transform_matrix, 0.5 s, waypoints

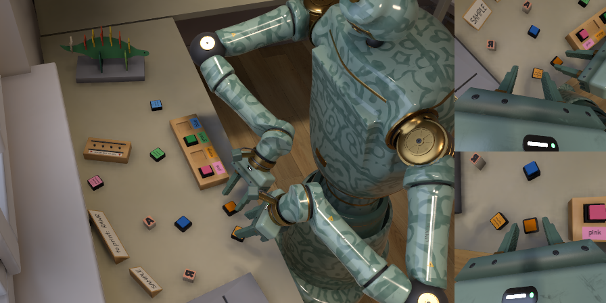R 426 30 43, 56 14 -82, 24 -97 0, 48. L 449 154 119, 41 -40 -82, -72 -70 -1, 49. Base. Camera 777 718 1147, -27 -58 -76, -93 35 6
right matrix: 0.795 0.244 0.555 0.426 0.198 -0.970 0.143 0.030 0.573 -0.003 -0.819 0.043; gripper: 0.048
left matrix: 0.565 -0.716 0.410 0.449 -0.592 -0.698 -0.403 0.154 0.575 -0.015 -0.818 0.119; gripper: 0.049
base: 0.000 0.000 0.000

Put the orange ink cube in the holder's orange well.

right matrix: 0.797 0.236 0.556 0.433 0.191 -0.972 0.138 0.035 0.573 -0.004 -0.820 0.019
